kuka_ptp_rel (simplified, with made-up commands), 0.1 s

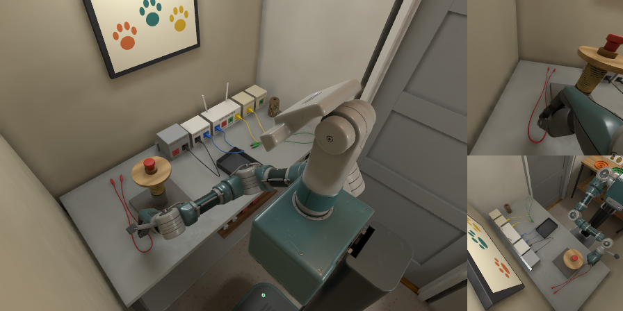R joints 49 -1 -81 93 5 -87 112, 486 239 104, 17 41 -90, 95 -31 3, 0, tips 15 39 125, 17 49 125, 6 44 71, -10 40 63, -21 39 57. Torso joints 767. Base. Camera -37 326 961, 48 -49 -73, -70 -71 2

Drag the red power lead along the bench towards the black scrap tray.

PTP_REL {A1 0.76, A2 -0.33, A3 -2.67, A4 -2.57, A5 1.02, A6 1.97, A7 3.28}
GRIP(0.4)
SET_thumb({thumb_x 0.1, thumb_y -2.7, thumb_z 0.3})
SET_index({index_x -1.3, index_y 2.8, index_z 1.2})
SET_middle({middle_x 0.0, middle_y 0.0, middle_z 1.0})
SET_ring({ring_x 0.1, ring_y 0.6, ring_z 1.0})
SET_torso({t1 1.0})
